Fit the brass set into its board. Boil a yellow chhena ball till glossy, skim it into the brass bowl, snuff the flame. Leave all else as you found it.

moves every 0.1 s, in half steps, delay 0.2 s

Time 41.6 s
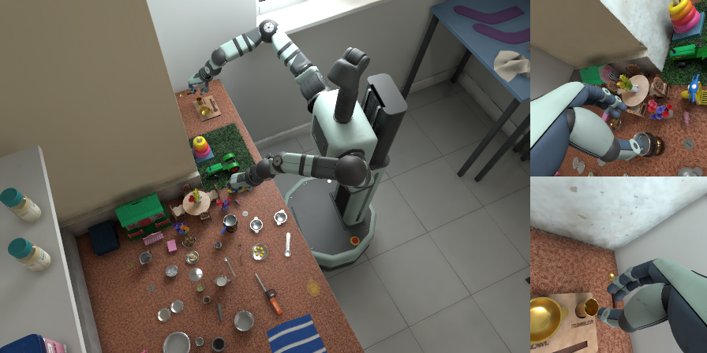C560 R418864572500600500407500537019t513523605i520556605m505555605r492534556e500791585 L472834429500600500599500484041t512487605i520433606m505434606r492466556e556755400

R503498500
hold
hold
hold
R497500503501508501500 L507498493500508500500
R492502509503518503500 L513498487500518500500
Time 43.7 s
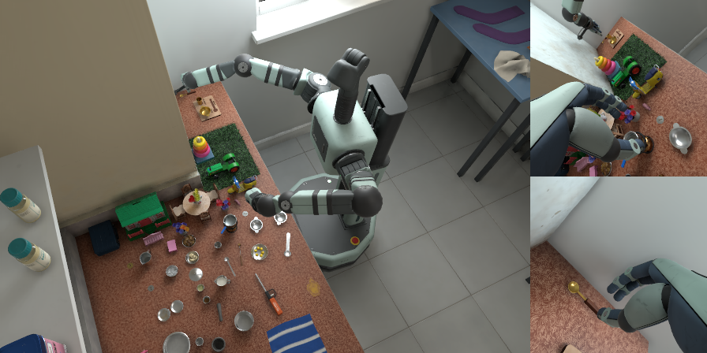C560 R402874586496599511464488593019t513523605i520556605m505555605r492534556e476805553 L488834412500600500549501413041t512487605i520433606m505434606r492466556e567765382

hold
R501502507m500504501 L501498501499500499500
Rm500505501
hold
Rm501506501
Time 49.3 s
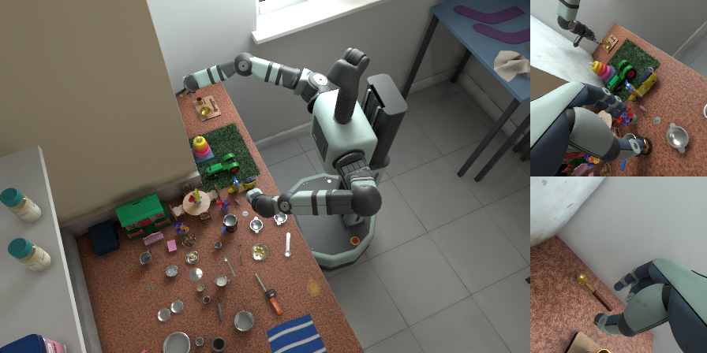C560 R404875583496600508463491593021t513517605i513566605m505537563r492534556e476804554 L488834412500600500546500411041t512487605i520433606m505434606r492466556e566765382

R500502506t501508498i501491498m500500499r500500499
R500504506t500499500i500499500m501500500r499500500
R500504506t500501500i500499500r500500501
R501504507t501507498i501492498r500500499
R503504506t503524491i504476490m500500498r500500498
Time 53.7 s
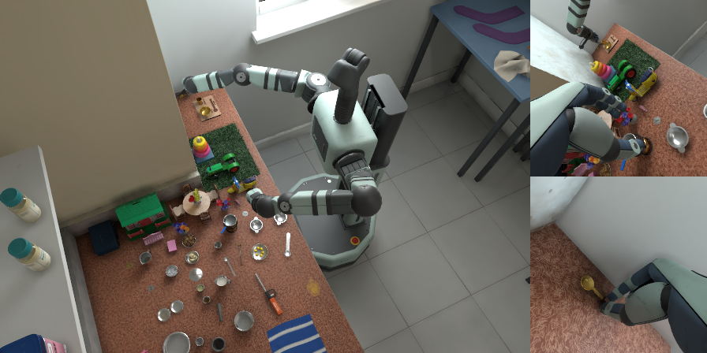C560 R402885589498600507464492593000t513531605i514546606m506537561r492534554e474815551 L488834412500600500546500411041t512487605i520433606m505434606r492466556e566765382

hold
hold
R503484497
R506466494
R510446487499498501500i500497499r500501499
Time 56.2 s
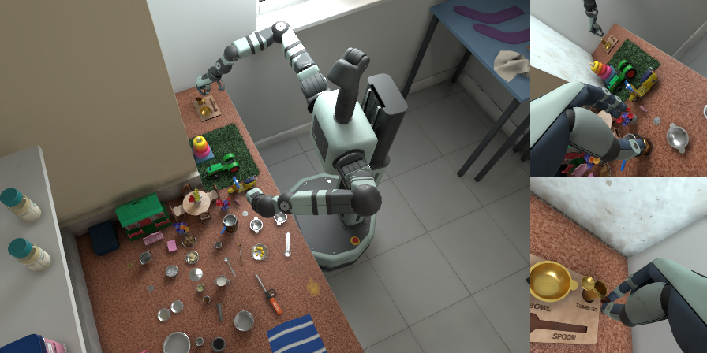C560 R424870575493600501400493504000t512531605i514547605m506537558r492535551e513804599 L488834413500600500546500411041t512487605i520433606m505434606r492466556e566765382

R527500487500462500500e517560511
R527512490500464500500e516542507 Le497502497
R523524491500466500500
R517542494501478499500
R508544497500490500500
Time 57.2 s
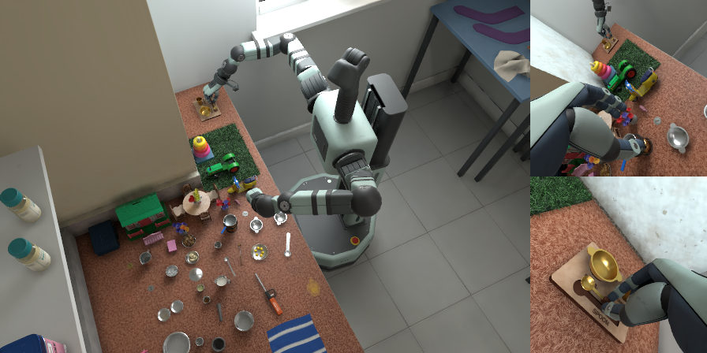C560 R432880572493600497408492462000t512531605i514547605m506537558r492535551e521825604 L488834413500600500546500411041t512487605i520433606m505434606r492466556e566766382

hold
R500496500
Rt501504499
R501498499
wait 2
R504506499503502500500
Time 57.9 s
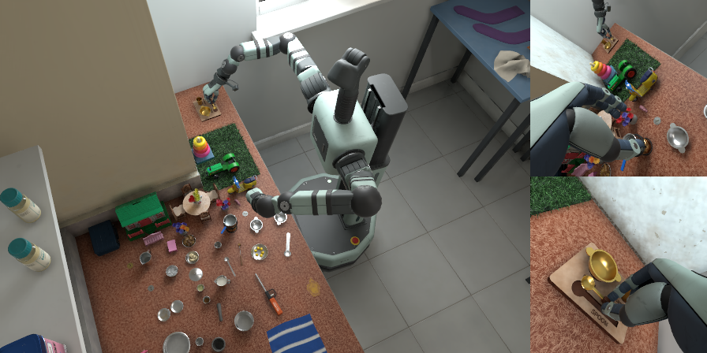C560 R431880572493600497408492462000t513531605i514547605m506537558r492535551e521824604 L488834412500600500546500411041t512487605i520433606m505434606r492466556e566766382

R506514500506502500500
R504510501
hold
R503498500
hold
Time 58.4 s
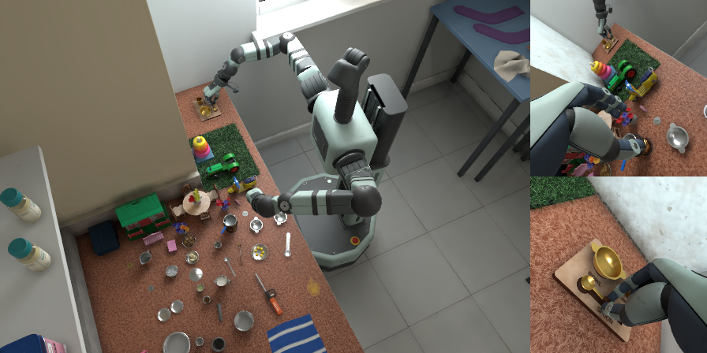C560 R432882572493600500408494462000t513531605i514547605m506537558r492535551e521824604 L488834412500600500546500411041t512487605i520433606m505434606r492466556e566766382

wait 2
R503500500500502500500
R501504501t501503499i500498499
Rt500501500i500499500
Rt500499500i500501500
hold
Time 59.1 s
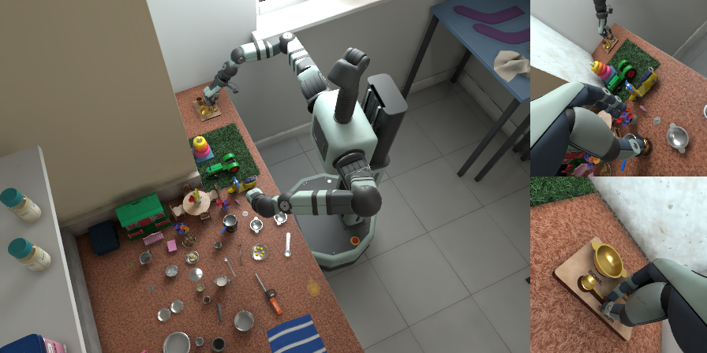C560 R431883572493600500407493463000t513531604i513547605m506537558r492535551e521824604 L488834412500600500546500411041t512487605i520433606m505434606r492466556e566766382

Rt500498500i500501500
hold
Rt500496500i500503500
Rt500494500i500504499
Rt500493500
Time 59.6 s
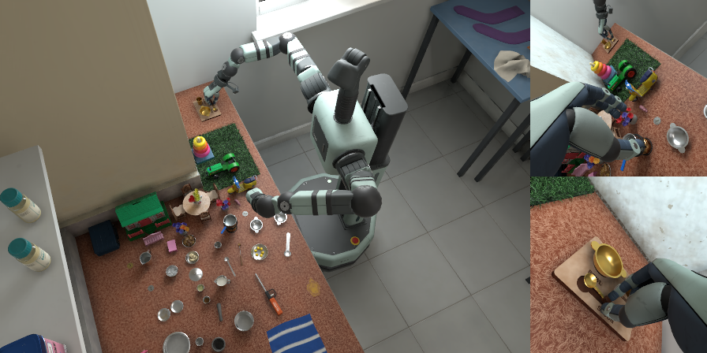C560 R431883572493600500407494463000t513530604i513549606m506537558r492535551e521824604 L488834412500600500546500411041t512487605i520433606m505434606r492466556e566766382

Rt500494500
Rt500495500
hold
Rt500500501m500500501r500500501
Rt500503501i499501501m500500502r500499503
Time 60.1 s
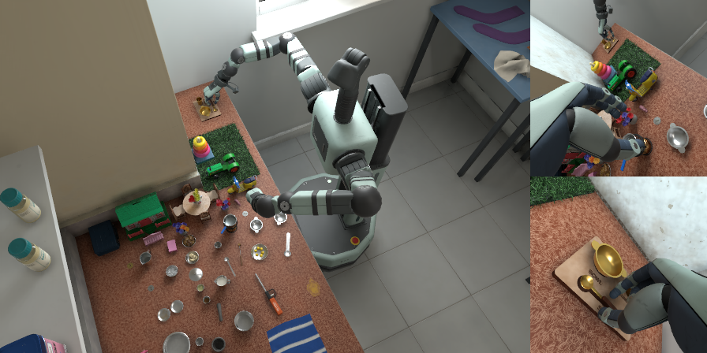C560 R432883572493600500407494463009t513523604i513552605m506537558r492535551e521824604 L488834412500600500546500411041t512487605i520433606m505434606r492466556e566766382

Rt500503500
Rt500503500m500500502
Rm500500502r500500501 Lt500503500i499497500m500504498
Lt500510501i498489501m499517489
Lt500517500i495482499m499528473
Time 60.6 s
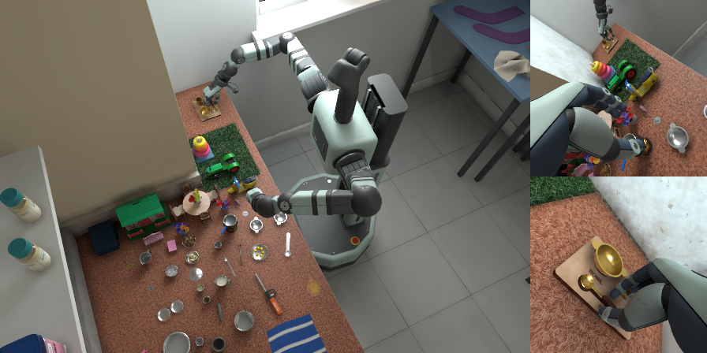C560 R432883572493600500407494463008t513525605i513554606m506537560r492534554e521824604 L488834412500600500546500411042t512487605i520433606m505434606r492466556e566766382

Lt500519498i495482497m500523465
Rt500501499 Lt500514498i495488497m501513472
Lm501503484
Lm500501493
Lm500500496
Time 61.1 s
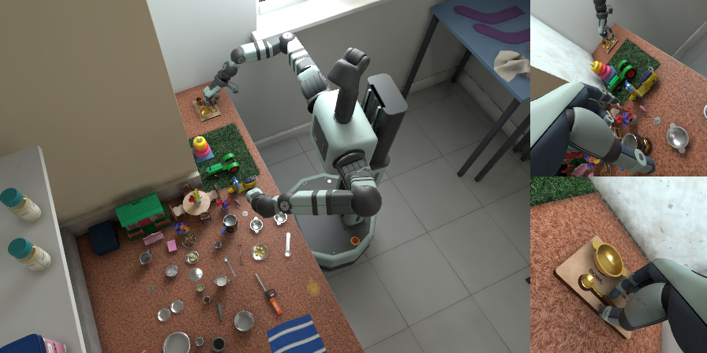C560 R432883572493600500407494463007t513526604i513554606m506537561r492534554e521824604 L488834412500600500546500411059t512509604i513411604m505463568r492466556e566766382

R503494500 L503500497
R503476500 L506508483
R503454497t500500501m500500501r500500501 L510518465
R508436489 L515530439500502500500
R515426482 L519540421
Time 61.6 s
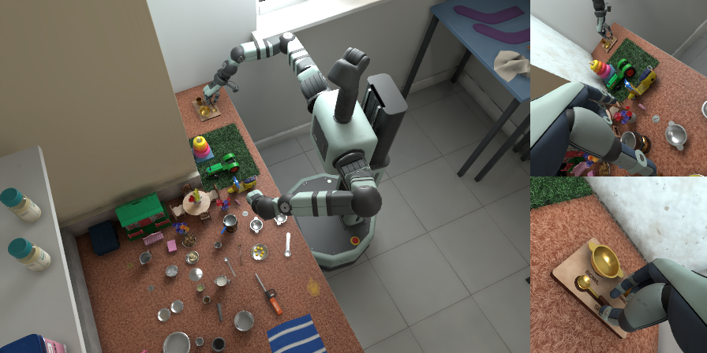C560 R432880572493600500407494463006t513526604i513554606m506537561r492534554e521824604 L489835410500600500546500411061t512510603i513411604m505463563r492466556e566766382

R521418473 L519546412500502500500
R522414463i500499500 L519546412
R525422446501502499500 L519546412499502501500
R526436428 L521546414499504501500
R525452415500500497500e470442485 L521546411
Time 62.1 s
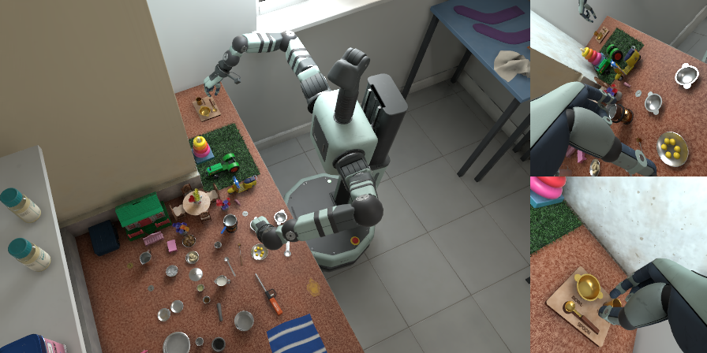C560 R436859565493600500407493463006t513526605i513553606m506537562r492534555e520822604 L493847389500600500544500410061t512510603i513411604m505463563r492466556e567771377

R524466408500500494500e465440479 L519546412500502500500
R522480404e462432471 L518546414500502500500
R519480404500500497500e460430463 L518546414500502500500
R519482404 L521546414500502500500
R521484402499500496500 L519546415499504499500
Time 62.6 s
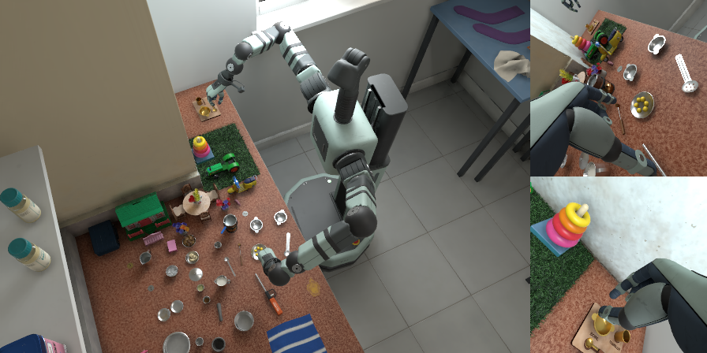C560 R442849541496600501407496464006t513526605i513553606m506537562r492534555e513805599 L498860365500600501542501409061t512510603i513411604m505463563r492466556e564778372

R521482402499500496500 L519546415
R521484408499500496500 L518546419499502501500
R517488426 L515548433
R511492452499500499500 L511544455500502500500
R507494479 L507526479
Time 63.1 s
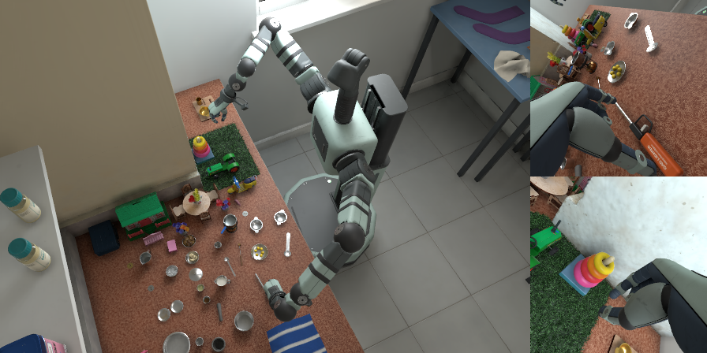C560 R447845515499600501407500464006t513526605i513553606m506537562r492534555e502787584 L503873342500600500540500408061t512510603i513411604m505463563r492466556e557792366

hold
hold
hold
hold
hold
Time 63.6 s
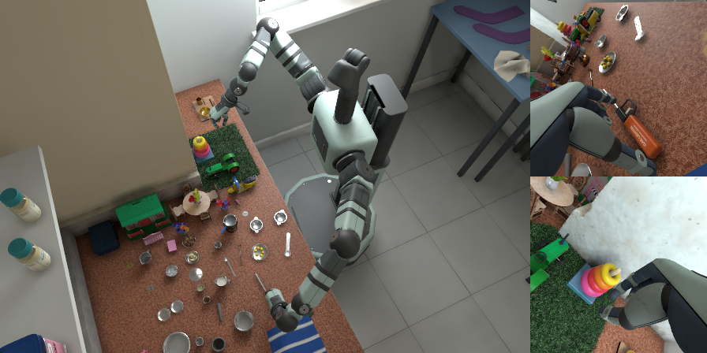C560 R449844510500600500407500464006t513526605i513553606m506537562r492534555e499783579 L505878338500600500539500408061t512510603i513411604m505463563r492466556e555800364

R500500503
L501498501
R501500504
hold
hold
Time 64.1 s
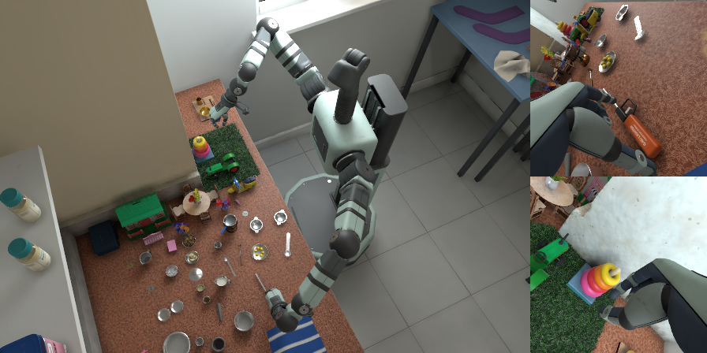C560 R448844510500600500407500464006t513526605i513553606m506537562r492534555e499783579 L505878337500600500539500408061t512510603i513411604m505463563r492466556e555800364

L499512504499498501500
L497526506499496501500
L500528506500496500500
L500522503
L500518503
L503518503
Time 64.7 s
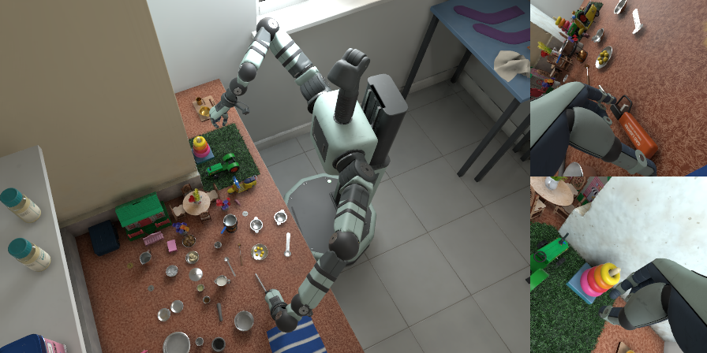C560 R448845510500600500407500464006t513526605i513553606m506537562r492534555e499783579 L504882338500600500541500409061t512510603i513411604m505463563r492466556e554802363

L503510503
hold
hold
R500500503 Lt500493501i500503501
Lt500491501i500505501
Lt500492501i500504501
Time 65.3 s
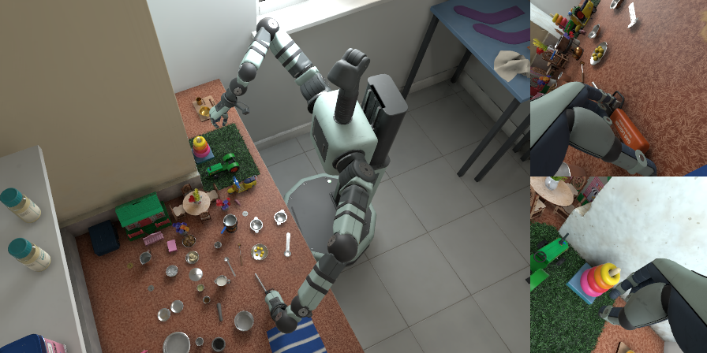C560 R448845510500600500407500464006t513526605i513553606m506537562r492534555e499783579 L504886338500600500541500409061t512510603i513411604m505463563r492466556e554805363

Lt500494500i500504501
Lt500497501i500506502
Lt500496501i500508502m500500498r500500498
Lm500500497
Li500505501r500500497
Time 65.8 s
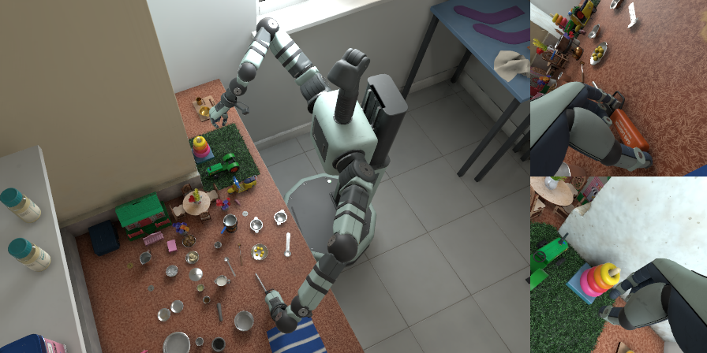C560 R448845510500600500407500464006t513526605i513553606m506537562r492534555e499783579 L504886338500600500541500409051t512503604i513414605m505463563r492466556e554805363

Lm500500497
hold
Lm500500498r500499498
hold
hold
hold
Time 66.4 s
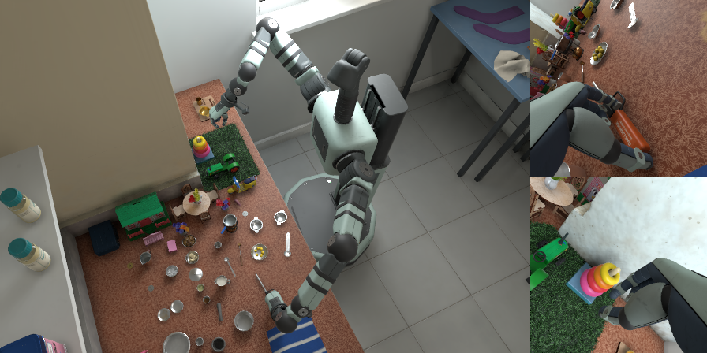C560 R448845510500600500407500464006t513526605i513553606m506537562r492534555e499783579 L504886338500600500541500409051t512503604i513416605m505463558r492466551e554805363

hold
L501466507
L500436514497498500500
L496426535496492499500
L493436561497488497500
L491460583496484496500e530434521
L488484598494482494500e528450517
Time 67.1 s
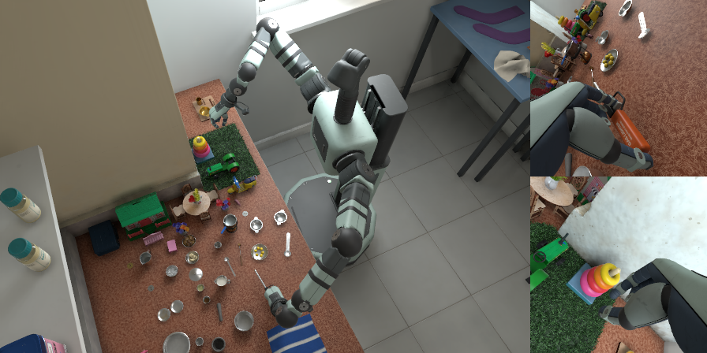C560 R448845510500600500407500464006t513526605i513553606m506537562r492534555e499783579 L503876341500600499544499410051t512503604i513416605m505463558r492465551e557795365

L486494605494480494500
L485496606494480494500
L485498606494480494500
L484500602494482494500
L486508588496484496500
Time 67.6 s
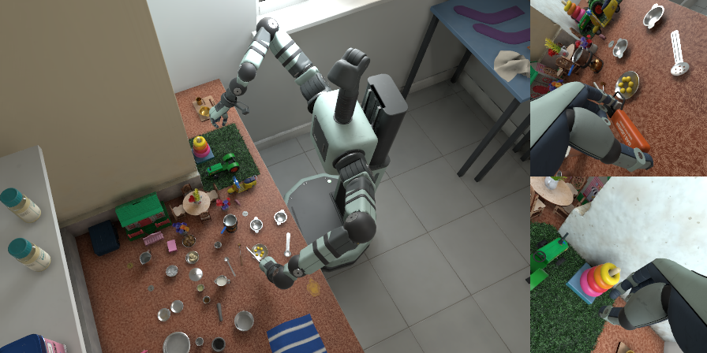C560 R448845510500600500407500464006t513526605i513553606m506537562r492534555e499783579 L499871367506600494558492419051t512503604i513416605m505463558r492465551e564781370

L490516567497488497500
L496512535
hold
L501498501
hold
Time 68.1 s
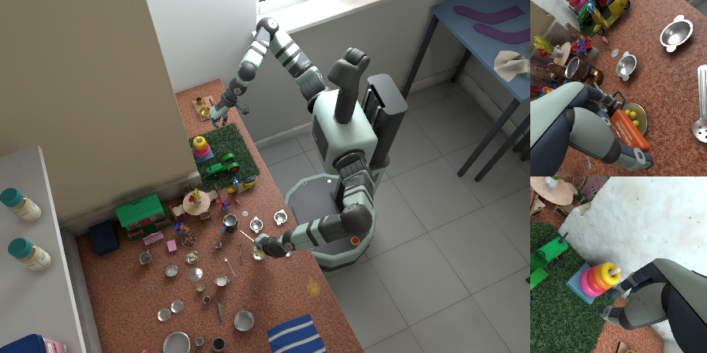C560 R448845511500600500407500464006t513526605i513553606m506537562r492534555e499783579 L496873386511599491567486427051t512503604i513416605m505463558r492465551e560777373

L500498503
L490498510
L477500517
L475500520
L479502521
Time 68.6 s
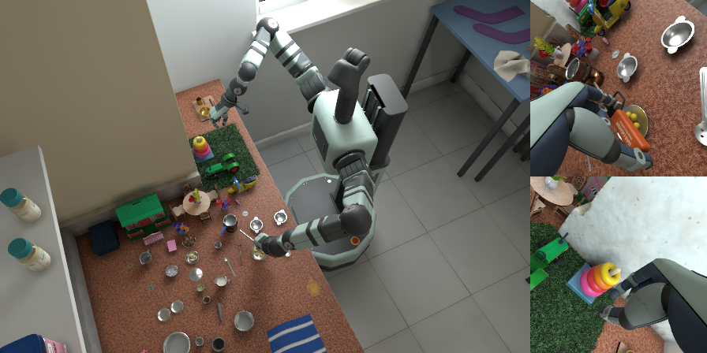C560 R448845510500600500407500464006t513526605i513553606m506537562r492534555e499783579 L495873387511599491567486427051t512503604i513416605m505463558r492465551e560777373

L482502518
L485502516
L492500511
hold
L501498501
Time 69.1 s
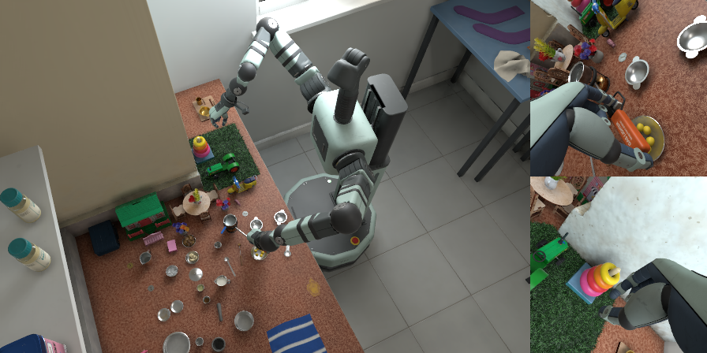C560 R448845511500600500407500464006t513526605i513553606m506537562r492534555e499783579 L489874392511599491567486427051t512503604i513416605m505463558r492465551e553778375

hold
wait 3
L501500499
hold
hold
hold
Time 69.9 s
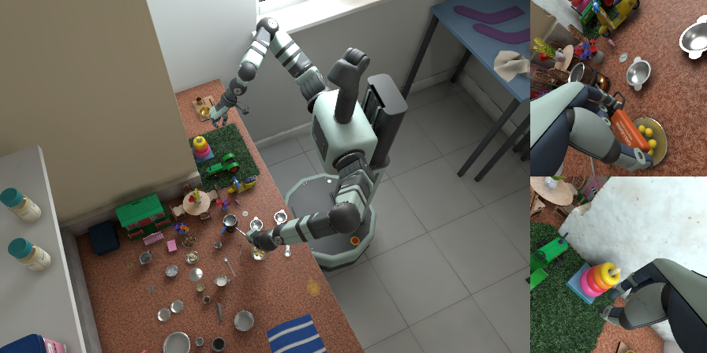C560 R448845511500600500407500464006t513526605i513553606m506537562r492534555e499783579 L488874392511599491567486427051t512503604i513416605m505463558r492465551e553778375

Lt500489501i500509501
Lt501482501i501515502m500500499r500500499
Lt501478501i501519502m500500498r500499498
Lm500500497
Lt501481500i500519501r500499498
Lm500500498
Lm500499498r500500498
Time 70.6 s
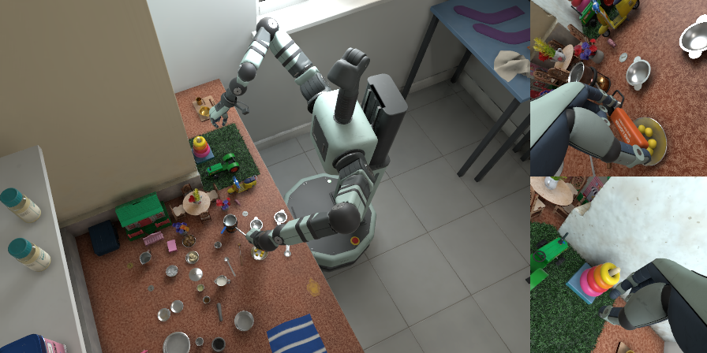C560 R448845511500600500407500464006t513526605i513553606m506537562r492534555e499783579 L488875392511599491567486427045t513498605i513419606m505463556r492464549e553778375

hold
hold
hold
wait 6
Lt499482500
hold
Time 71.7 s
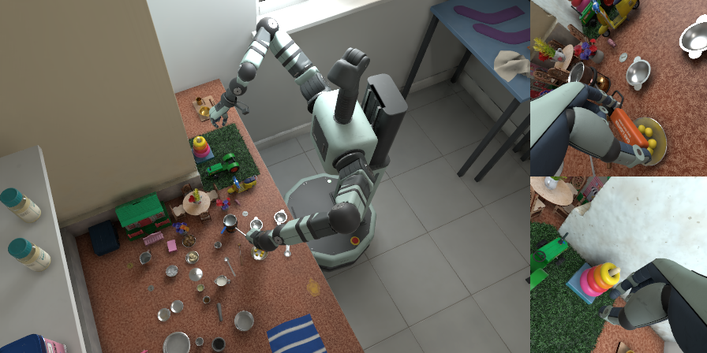C560 R448845511500600500407500464006t513526605i513553606m506537562r492534555e499783579 L488875392511599491567486427045t513499605i512420606m505462553r492464547e553778375

hold
Lt500486500i501513501
Lt500489500i501510501
Lt501492500i501508501
Lt501493501i501507501
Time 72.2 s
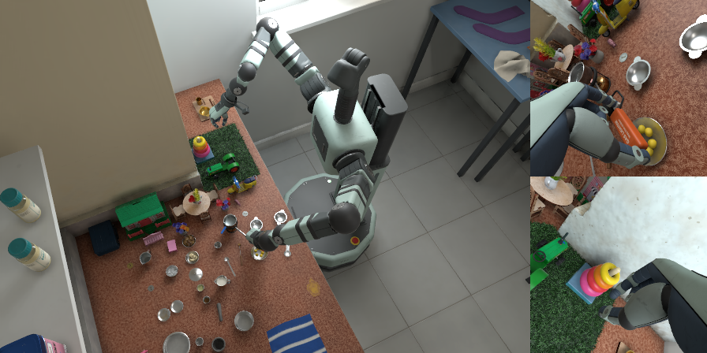C560 R448845511500600500407500464006t513526605i513553606m506537562r492534555e499783579 L488875392511599491567486427045t512499605i512420606m505462553r492464547e553778375

Lt501493501i500506501
Lt501493501i500505501m500500501r500500501
Lt500493501i499505501
Lt500494501i499505501m500500502r500500502
Li500505501
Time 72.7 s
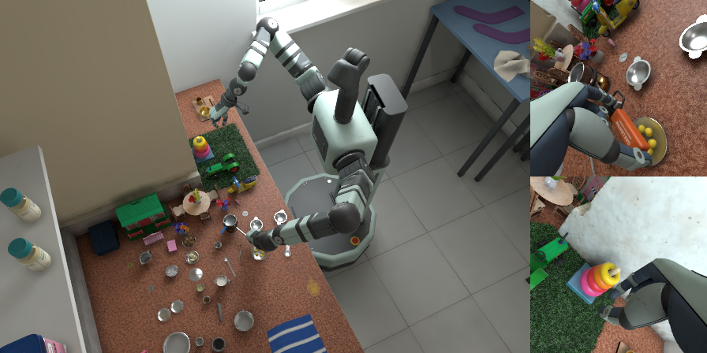C560 R448845511500600500407500464006t513526605i513553606m506537562r492534555e499783579 L488875392511599491567486427049t512502605i513417605m505462553r492464547e553778375

Lt501494501m500501502r500501502
L504498499
L516496490
L528492480m500500501r500500501e530502490
L534490474e535502487
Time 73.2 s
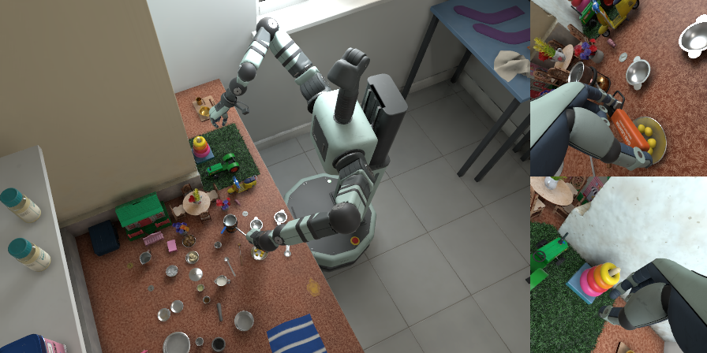C560 R448845511500600500407500464006t513526605i513553606m506537562r492534555e499783579 L489874392511599491567486427050t513502605i513417605m505463556r492465550e553778375

L531490472
L524488459501504501500i500505501
L518486442501508501500
L517488424503514503500
L518494411504518504500
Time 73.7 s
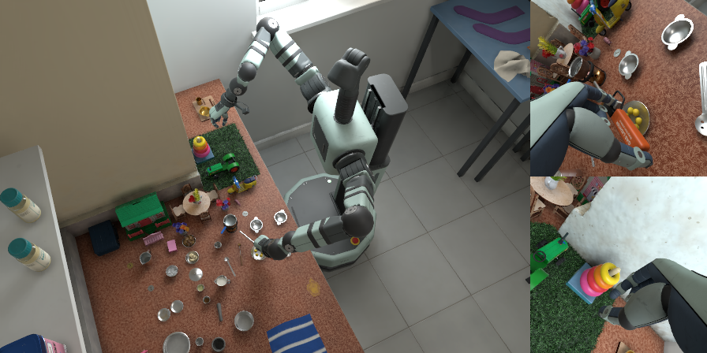C560 R448845511500600500407500464006t513526605i513553606m506537562r492534555e499783579 L496872383509599492566488426050t513502605i513417605m505463557r492465550e561778372

L518498405506518506500
L518498405506518506500
L518498405506518506500
L518502405504518504500
L518514411504518504500
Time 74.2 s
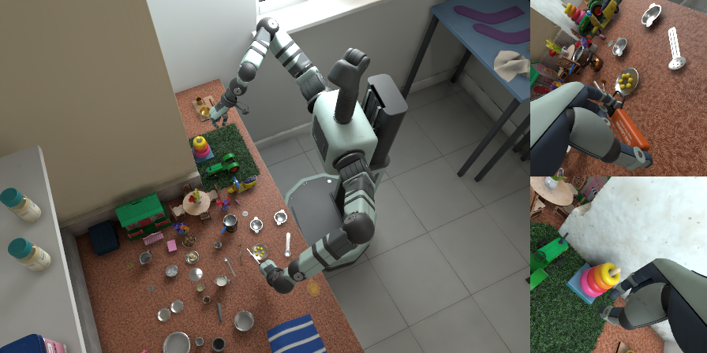C560 R448845510500600500407500464006t513526605i513553606m506537562r492534555e499783579 L500871358504600496553495415050t513502605i513416605m505463557r492465550e563783369

L515530422504516504500
L511548446503510503500
L506558475501504501500
L503544494
L501524501
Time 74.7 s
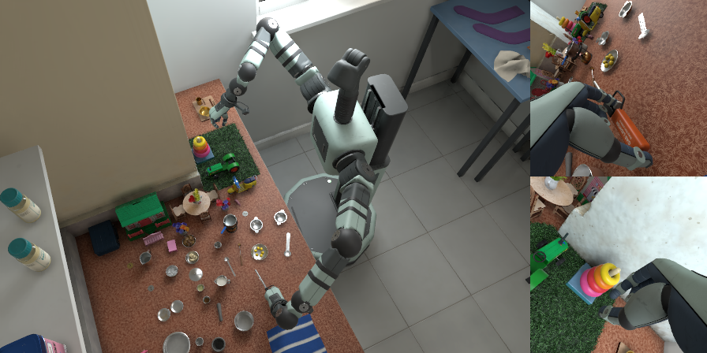C560 R448845510500600500407500464006t513526605i513553606m506537562r492534555e499783579 L504879338500600500542500409050t513502605i513416605m505463557r492465550e556798364

L500512503
L501512501t500496501i500504501
Lt500499500i500501500
Lt500501500i500499500
hold
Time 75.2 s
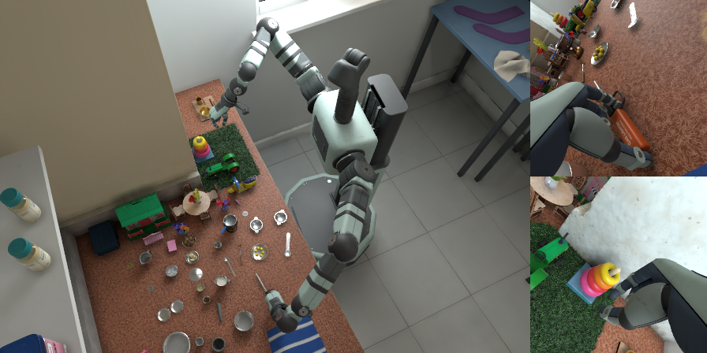C560 R448845510500600500407500464006t513526605i513553606m506537562r492534555e499783579 L504886338500600500542500409051t513503605i513416605m505463557r492465550e554804363

L501498504
Lt500501500i500499500
Lt500502500i500498499
Lt500506499i500496499m500500502r500500501
L501498501m500500504r500501503
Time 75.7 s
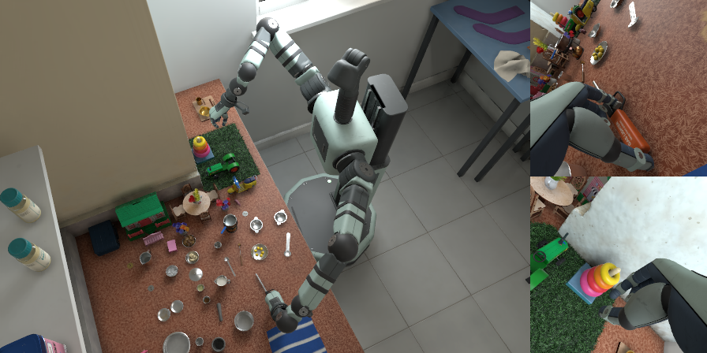C560 R448845510500600500407500464006t513526605i513553606m506537562r492534555e499783579 L504886338500600500542500409054t512505605i513413605m505463557r492465550e554804363

Li500497499m500500504r500501504
Lm500500503
Lm500500502r500500502
hold
Lm500500501r500500501
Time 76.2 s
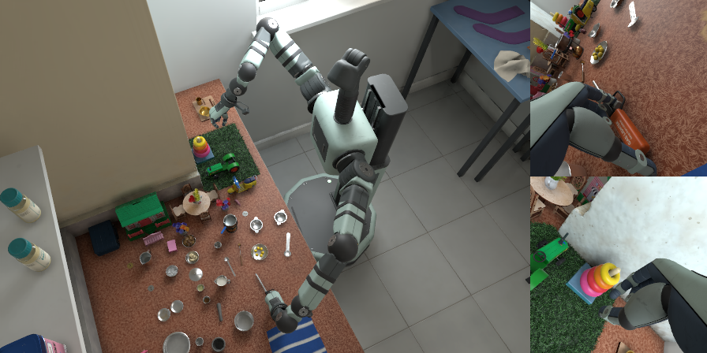C560 R448845510500600500407500464006t513526605i513553606m506537562r492534555e499783579 L504886338500600500542500409061t512510603i513411604m505463562r492466555e554804363

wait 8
L501496504
hold
hold
hold
L503464503
L503430503
L503412506500498500500
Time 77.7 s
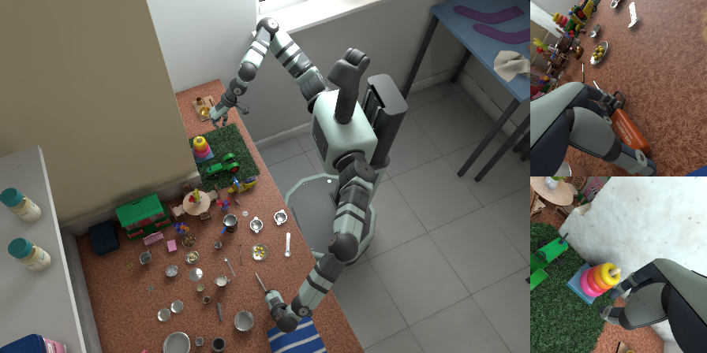C560 R448845510500600500407500464006t513526605i513553606m506537562r492534555e499783579 L504886338500600500542500409061t512510603i513411604m505463562r492466555e554804363

L504408510500492500500
L507408518500482500500
L511414525500472500500
L514428531500466500500
L514444534500464500500e565462514
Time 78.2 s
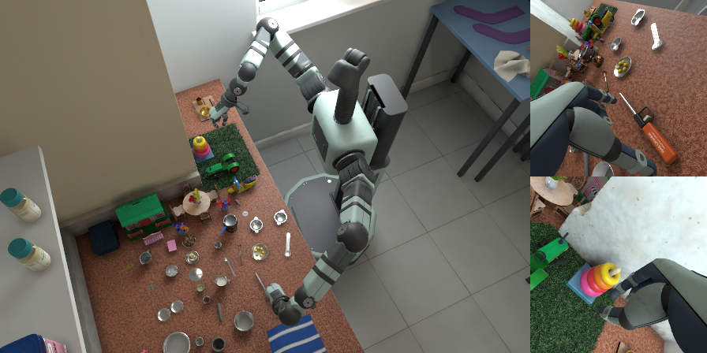C560 R448845510500600500407500464006t513526605i513553606m506537562r492534555e499783579 L504865340499600500548500412061t512510603i513411604m505463562r492466555e561789366

L510466527500472500500
L506482517500484500500
L504490510501488499500
L504490510500490500500
L501490510500490500500e507486510
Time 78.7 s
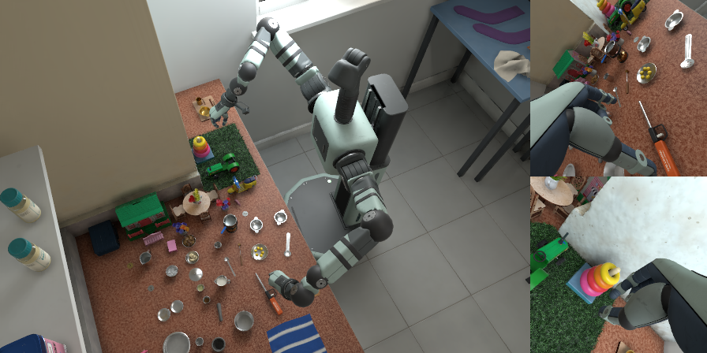C560 R448845511500600500407500464006t513526605i513553606m506537562r492534555e499783579 L507852347500600500569500428061t512510603i513411604m505463562r492466555e575780369

L500492508497488500500e485466524
L506486514500486500500e472450537
L511478528503478500500e485446544
L514472537501468501500e489442554
L514468540501464501500e481440565
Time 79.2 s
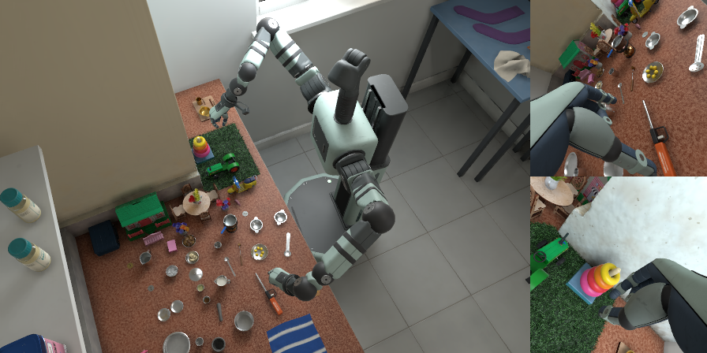C560 R448845510500600500407500464006t513526605i513553606m506537562r492534555e499783579 L507850349500600499577499436061t512510603i513411604m505463562r492466555e575773375

L512468540501464501500e475446568
L509476531501470501500e478460557
L506482520500478500500e483474543
L504492510500488500500e490486521
hold
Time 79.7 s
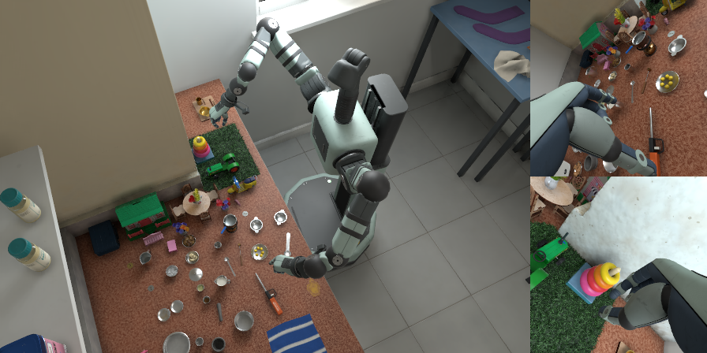C560 R448845511500600500407500464006t513526605i513553606m506537562r492534555e499783579 L510842358500600500593500463061t512510603i513411604m505463562r492466555e570758391

hold
hold
L501498501
hold
B498503504
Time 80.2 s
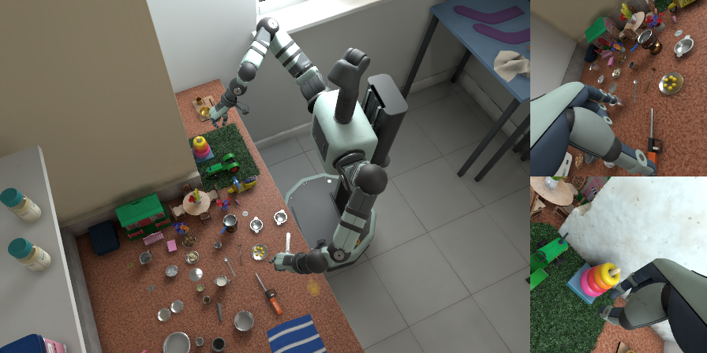C560 R448845510500600500407500464006t513526605i513553606m506537562r492534555e499783579 L510842359500600500595500468061t512510603i513411604m505463562r492466555e569756394

B493511515
B485522531
B476532546
B470540557
B466546565
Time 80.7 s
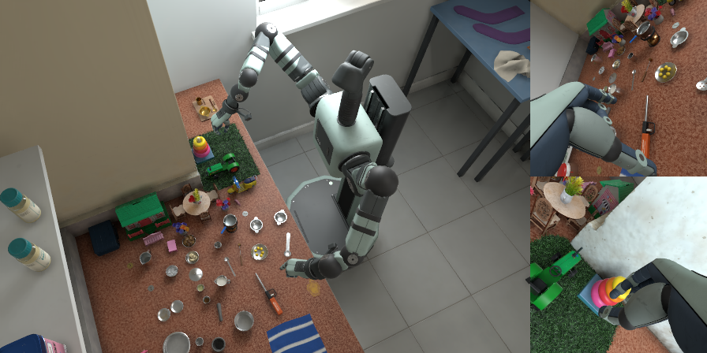C560 R452845498501600499409500458006t513526605i513553606m506537562r492534555e499783572 L524841351500600499596499474061t512510603i513411604m505463562r492466555e578756390

B464548570
B463547569
B466544564
B471539556
B478530544
